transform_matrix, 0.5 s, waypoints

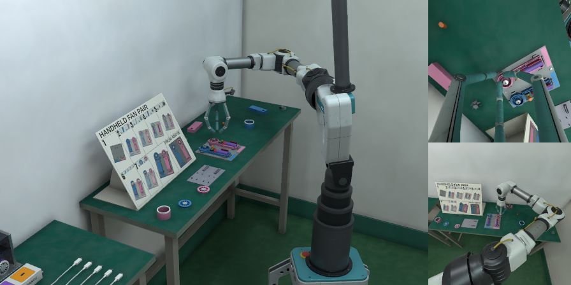R 461 -416 57, 0 1 -100, 2 100 1, 18, tips 0 -16 199, 13 8 199, -14 8 199. Base. Camera 551 1823 1097, -3 -90 -44, -100 3 0
matrix: -1.000 0.022 -0.002 0.461 0.022 1.000 0.010 -0.416 0.002 0.010 -1.000 0.057; gripper: 0.018; thumb: 0.000 -0.016 0.199; index: 0.013 0.008 0.199; middle: -0.014 0.008 0.199
base: 0.000 0.000 0.000

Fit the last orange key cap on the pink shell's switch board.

matrix: -1.000 0.022 -0.002 0.422 0.022 1.000 0.002 -0.598 0.002 0.002 -1.000 0.034; gripper: 0.019
